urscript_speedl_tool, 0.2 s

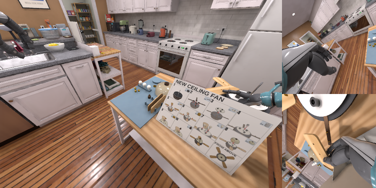R 474 333 420, -67 -1 74, 5 100 6, 0, tips 16 36 124, 22 51 121, 4 51 120. L -387 81 334, -1 94 34, 5 34 -94, 33, tips 15 -23 124, 21 -71 125, 4 -71 125. Base. Head 0 39. Camera 544, 0 63 78, 100 0 0

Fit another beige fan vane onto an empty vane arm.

speedl(in_tool([-0.008, 0.122, -0.003, 0.08, 0.25, 0.26]), a=5) # right
rq_move(255) # right
set_thumb([0.000, 0.000, 0.000]) # right
set_index([0.000, 0.000, 0.000]) # right
set_middle([0.000, 0.000, 0.000]) # right
speedl(in_tool([0.000, 0.000, 0.000, 0.00, 0.00, 0.00]), a=5) # left
rq_move(168) # left
set_thumb([0.000, 0.000, 0.000]) # left
set_index([0.000, 0.000, 0.000]) # left
set_middle([0.000, 0.000, 0.000]) # left
set_base([0.000, 0.000, 0.00])
set_head([0.00, 0.00])
